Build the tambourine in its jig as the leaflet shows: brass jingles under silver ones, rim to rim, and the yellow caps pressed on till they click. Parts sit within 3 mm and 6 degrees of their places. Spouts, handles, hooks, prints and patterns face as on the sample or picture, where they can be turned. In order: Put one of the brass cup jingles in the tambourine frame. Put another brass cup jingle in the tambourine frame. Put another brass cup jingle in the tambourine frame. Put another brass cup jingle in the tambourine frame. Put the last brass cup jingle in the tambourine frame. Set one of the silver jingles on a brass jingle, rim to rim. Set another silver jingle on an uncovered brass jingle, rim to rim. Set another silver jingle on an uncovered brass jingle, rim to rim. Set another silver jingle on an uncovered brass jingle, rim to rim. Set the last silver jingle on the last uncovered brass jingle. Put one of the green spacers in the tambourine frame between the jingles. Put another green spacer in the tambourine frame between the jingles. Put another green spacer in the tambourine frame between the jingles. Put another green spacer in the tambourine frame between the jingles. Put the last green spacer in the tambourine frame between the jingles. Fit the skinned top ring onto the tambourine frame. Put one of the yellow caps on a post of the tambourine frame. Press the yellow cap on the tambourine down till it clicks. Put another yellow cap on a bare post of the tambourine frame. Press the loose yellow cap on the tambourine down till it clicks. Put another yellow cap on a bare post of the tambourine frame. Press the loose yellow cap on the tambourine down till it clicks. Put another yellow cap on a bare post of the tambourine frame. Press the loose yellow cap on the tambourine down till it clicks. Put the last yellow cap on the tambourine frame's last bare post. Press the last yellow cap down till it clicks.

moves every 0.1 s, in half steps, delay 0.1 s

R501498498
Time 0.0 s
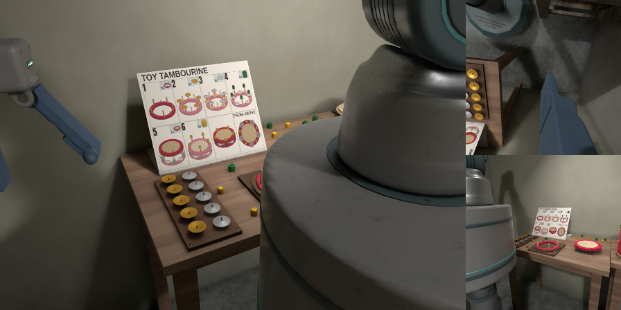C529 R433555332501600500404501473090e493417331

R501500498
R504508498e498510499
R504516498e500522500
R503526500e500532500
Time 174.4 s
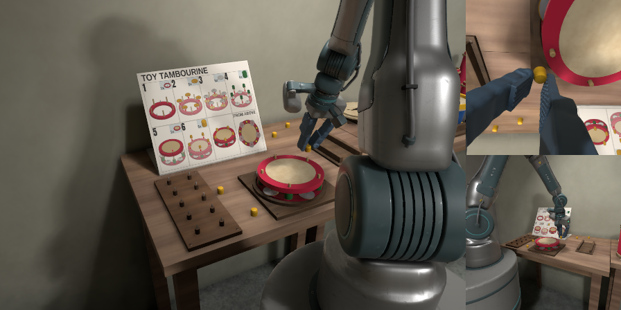C529 R544606450481596523404487476015e551471374

R496500486
hold
hold
hold
hold
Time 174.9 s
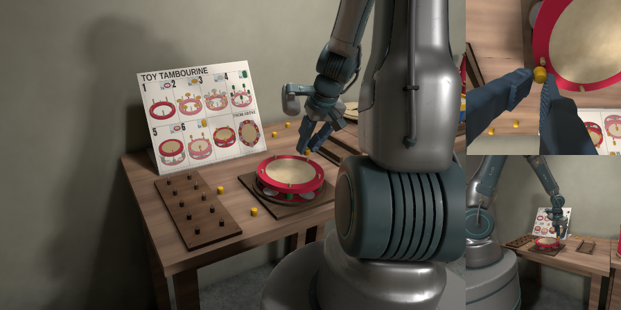C529 R543606448481596522404486477015e551471373

hold
R500498500
hold
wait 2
R500498487
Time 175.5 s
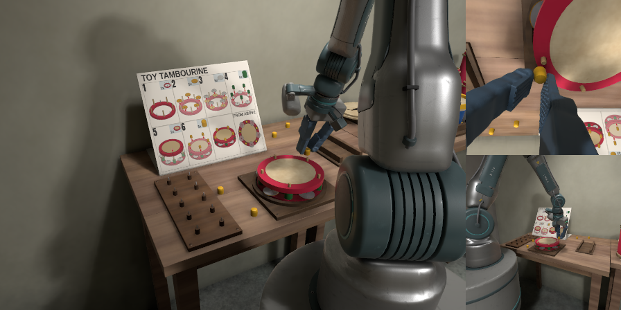C529 R543606449481596522404486477015e551471374

R499500479
R501500483
R501502493
R500506497
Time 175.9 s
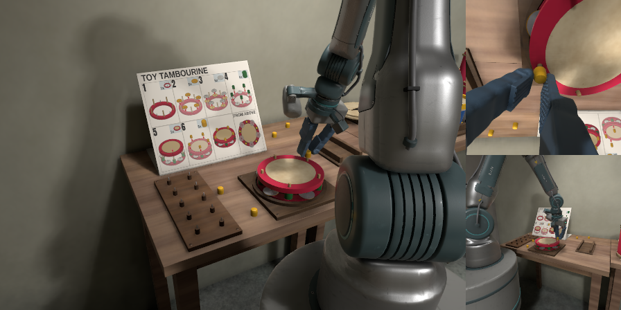C529 R544607446481596522404486477015e551470372

R498510499
R498510499
R498506499
hold
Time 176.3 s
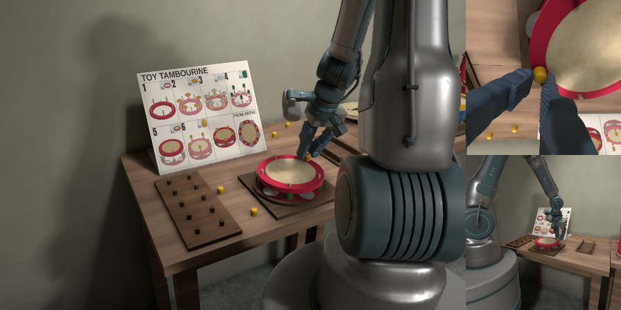C529 R543609446481596522404486477015e551471374

hold
hold
R501498498500500500504
hold
R500496497
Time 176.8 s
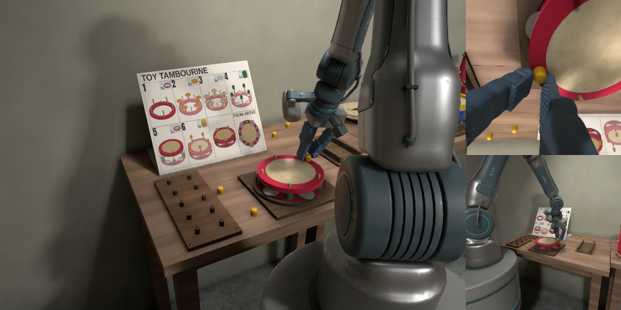C529 R544609446481596522404486477015e551471374

R498492499
R497482498495498496500
R498468496487498490500
R503470492484498485500
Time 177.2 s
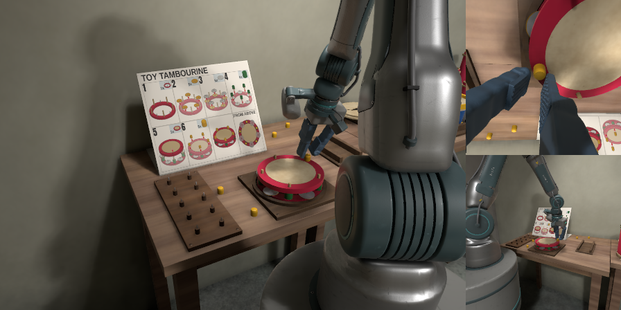C529 R543606446484597517404488476019e550470372

R513486490482498484500
R517498488484500485500
R519500489484500485500
R515500491486498489500
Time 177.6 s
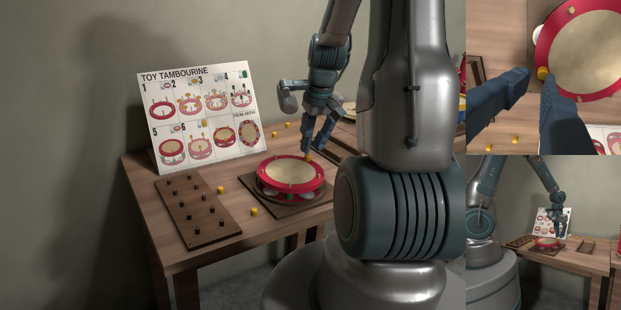C529 R547604444496600505403497477019e548471374

R508504493489498491500
R504506495495500493500
R500506497497500498500
R500508497
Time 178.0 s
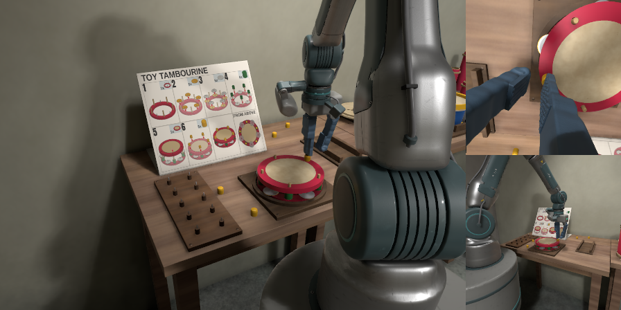C529 R548606443500600499403500476019e547472377

R498514499
R500518497
R498526499
R498532499
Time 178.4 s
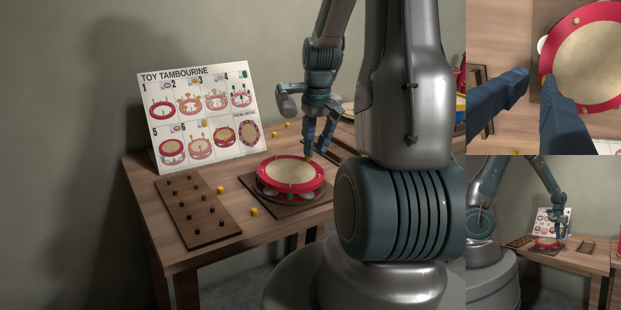C529 R548606443500600500403500476019e547473378

R498540499
R500542497
hold
hold
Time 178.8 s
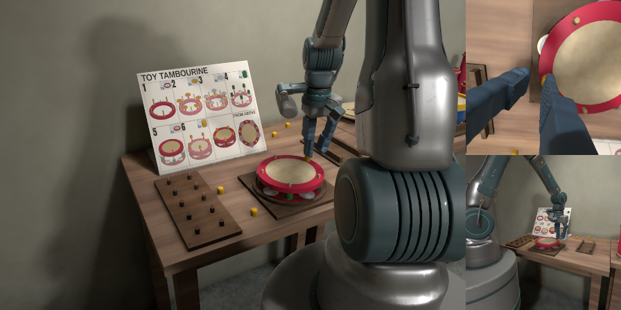C529 R548606443499600500403500476019e547473379

R498528499
R498514499
R500496497
R499480504
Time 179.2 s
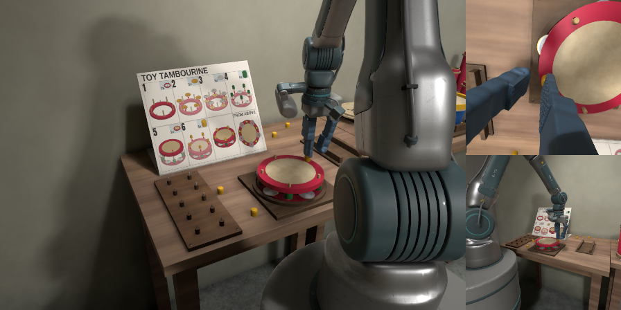C529 R548606443500600499403499476019e547473378

R498476532504498501500
R497482562506496502500
R496492589506496505500
R494496605507494508500
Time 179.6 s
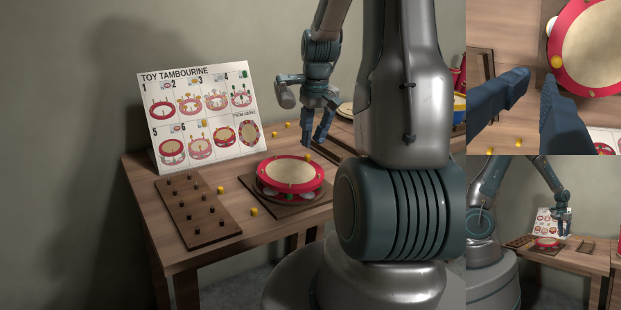C529 R547603456498600502404498474019e548475383

R493496609508492509500
R494496610509492507500
R494496610511494509500
R493498612511494509500
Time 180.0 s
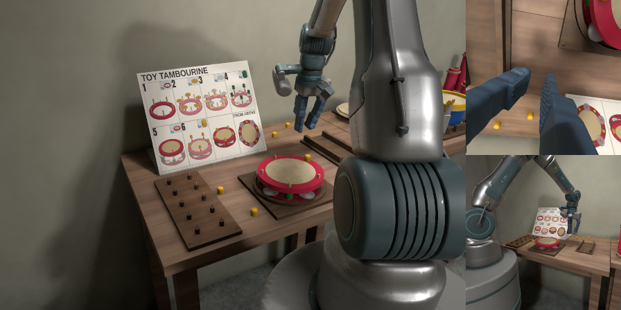C529 R546603481491599507405494468019e549485396

R494498610509492507500
R494498610509492507500
R494506610511494509500
R494518607511494509500
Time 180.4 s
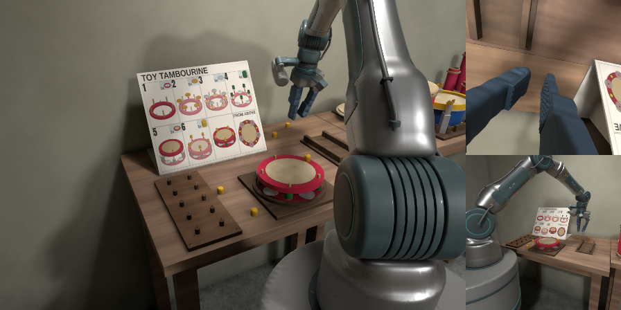C529 R545603502486598511407491463019e550495407

R492534601510492510500
R494544592508494509500
R496546576508496506500
R495540557506496505500
